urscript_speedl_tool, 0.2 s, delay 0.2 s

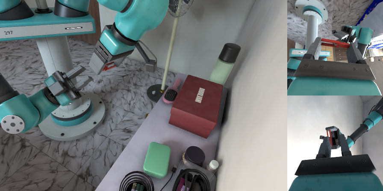R -162 287 419, 78 -50 39, -63 -60 50, 28. L -88 233 407, -50 85 14, -51 -16 -84, 72. Camera 521, 5 65 76, 100 -8 0

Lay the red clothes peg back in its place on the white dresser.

speedl(in_tool([-0.008, 0.030, -0.049, 0.00, 0.00, 0.00]), a=5) # right
rq_move(180) # right
speedl(in_tool([0.237, -0.108, 0.115, 0.18, 0.54, 0.12]), a=5) # left
rq_move(61) # left
